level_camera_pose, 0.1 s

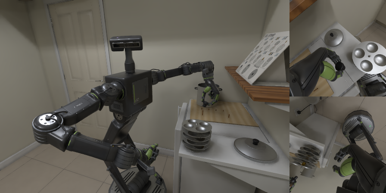R 33 475 579, 60 -5 80, -7 99 11, 17, tips 15 31 124, 23 63 125, 6 63 125, -10 40 66, -21 39 60. L 375 356 852, -41 91 0, -78 -36 51, 25, tips 15 -27 124, 24 -67 125, 6 -67 125, -10 -43 56, -22 -42 51. Base. Camera 1450, -1 34 94, 100 4 0
R508619395560495580493599511017t500500500i500500500m500500500r500500500l500500500 L594589463459591500422464551025t500500500i500500500m500500500r500500500l500500500 B500500500

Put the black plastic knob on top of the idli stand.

R508619394560495580493599511017m500501499r500500499 L587587453464593502415467542010t502484496i498509498m500507498
